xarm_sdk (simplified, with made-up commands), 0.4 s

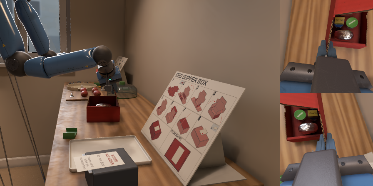R 570 -147 167, 23 68 -70, 95 -1 31, 6. L 567 160 167, 24 -67 -71, -95 -1 -31, 6. Base. Camera 527 -1199 359, 15 97 -19, 99 -14 4
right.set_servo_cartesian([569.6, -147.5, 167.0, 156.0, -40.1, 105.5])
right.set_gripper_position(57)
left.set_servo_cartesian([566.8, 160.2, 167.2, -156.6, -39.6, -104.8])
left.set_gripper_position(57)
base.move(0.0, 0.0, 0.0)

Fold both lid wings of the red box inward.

right.set_servo_cartesian([551.9, -142.2, 160.9, 155.3, -47.4, 81.6])
right.set_gripper_position(0)
left.set_servo_cartesian([548.5, 154.3, 161.2, -155.7, -47.7, -81.2])
left.set_gripper_position(1)
base.move(-0.1, 0.0, 0.0)
